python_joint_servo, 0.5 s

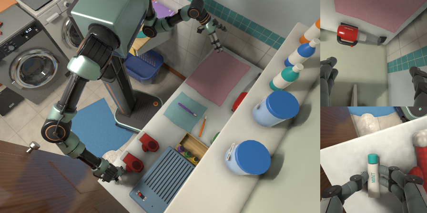R joints -38 59 74 68 -46 -73, 186 -624 879, -3 -5 -100, 54 84 -5, 16, tips 0 -17 146, 12 16 147, -12 16 147. L joints -1 1 136 0 -85 -89, 520 239 1219, 76 0 -64, -1 100 0, 126, tips 0 75 145, 12 -74 147, -12 -74 147. Torso joints 938. Base. Camera 433 -559 2033, -12 35 -93, 94 33 0
right.servo_j([-0.662, 1.038, 1.299, 1.181, -0.804, -1.271])
right.gripper.move(0.016)
right.move_thumb(0.000, -0.017, 0.146)
right.move_index(0.012, 0.016, 0.147)
right.move_middle(-0.012, 0.016, 0.147)
left.servo_j([-0.011, 0.016, 2.370, 0.007, -1.488, -1.555])
left.gripper.move(0.126)
left.move_thumb(0.000, 0.075, 0.145)
left.move_index(0.012, -0.074, 0.147)
left.move_middle(-0.012, -0.074, 0.147)
torso.move(0.938)
base.move(0.000, 0.000, 0.000)

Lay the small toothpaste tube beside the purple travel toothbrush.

right.servo_j([-0.778, 1.200, 1.462, 1.184, -0.803, -1.058])
right.gripper.move(0.001)
right.move_thumb(0.000, -0.008, 0.143)
right.move_index(0.012, 0.009, 0.145)
right.move_middle(-0.012, 0.007, 0.144)
left.servo_j([-0.011, 0.021, 2.370, 0.010, -1.488, -1.551])
